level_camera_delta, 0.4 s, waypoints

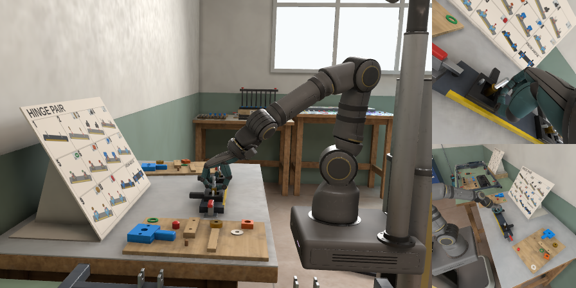R -1 297 1018, -7 100 -1, -97 -7 24, 0, tips 15 29 90, 16 44 92, 6 37 55. Base. Camera 327, 0 17 99, 100 -2 0

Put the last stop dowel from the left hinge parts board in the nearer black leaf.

R500502500500500500501t501503500i501496498m500500500 B500500500
